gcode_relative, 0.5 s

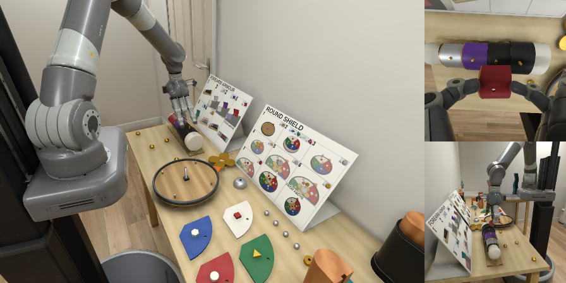R 392 477 167, 3 2 -100, 17 -98 -2, 50, tips 0 -38 161, 30 120 161, 0 35 163, -30 113 167. Base. Camera 240 -549 657, 25 81 -53, 96 -30 0

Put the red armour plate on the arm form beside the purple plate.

G91 G1 X29.4 Y3.3 Z-24.8 A-0.8 B1.6 C-1.9 S34.5
